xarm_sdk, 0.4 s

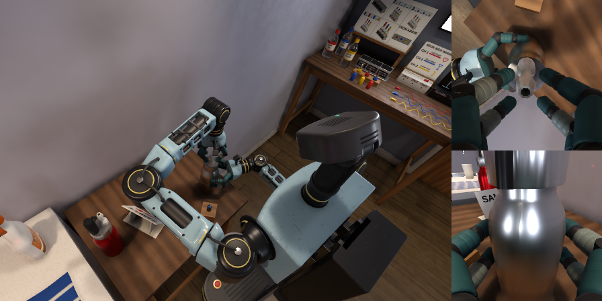R 415 23 93, 37 93 -8, 93 -37 0, 66, tips 19 -41 131, 19 42 131, -19 42 131, -19 -42 131. L 417 24 225, -1 0 -100, 55 84 -1, 25, tips 19 21 131, 19 -20 131, -19 -20 131, -19 20 131. Base. Camera 1 401 951, 43 -46 -77, -63 -77 11
right.set_servo_cartesian([415.2, 22.6, 92.9, 176.7, -85.4, 71.6])
right.set_gripper_position(504)
right.move_thumb(18.5, -40.8, 130.6)
right.move_index(18.6, 41.7, 131.0)
right.move_middle(-18.6, 42.1, 131.2)
right.move_ring(-18.6, -41.6, 131.2)
left.set_servo_cartesian([417.2, 24.3, 225.4, -179.6, -0.6, 146.8])
left.set_gripper_position(192)
left.move_thumb(18.9, 20.9, 130.7)
left.move_index(18.6, -20.5, 131.1)
left.move_middle(-18.6, -20.1, 130.7)
left.move_ring(-18.6, 20.2, 131.1)
base.move(0.0, 0.0, 0.0)

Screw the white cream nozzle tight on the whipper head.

right.set_servo_cartesian([414.9, 22.6, 90.5, 179.4, -85.3, 69.0])
right.set_gripper_position(393)
right.move_thumb(17.8, -14.6, 126.4)
right.move_index(19.6, 3.1, 121.3)
right.move_middle(-17.6, 2.5, 121.3)
right.move_ring(-17.6, -3.5, 122.2)
left.set_servo_cartesian([419.7, 41.2, 226.5, -180.5, -0.6, 202.9])
left.set_gripper_position(191)
left.move_thumb(19.0, 21.3, 130.8)
left.move_index(18.6, -20.7, 131.0)
left.move_middle(-18.6, -20.4, 130.8)
left.move_ring(-18.6, 20.3, 130.4)
base.move(-0.1, 0.0, 0.0)
